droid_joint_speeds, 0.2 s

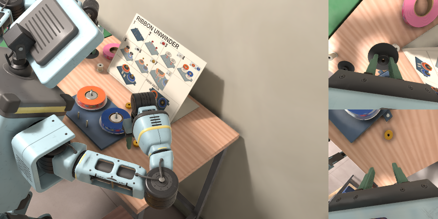R joints 122 68 -82 130 97 -97 -3, 387 -291 962, 0 0 -100, 92 -40 0, 50. L joints 128 39 -95 83 -83 92 -98, 586 249 968, 1 0 -100, 62 -78 0, 29. Torso joints 384. Base. Camera -331 -908 2054, 58 43 -69, 70 -70 15

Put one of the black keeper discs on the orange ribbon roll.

[0.01, 0.00, 0.01, 0.01, 0.01, 0.00, 0.00, 0.54, 0.06, -0.11, 0.01, 0.62, 0.07, -0.05, 0.73, 1.00, -0.002, 0.000, 0.000, 0.00]
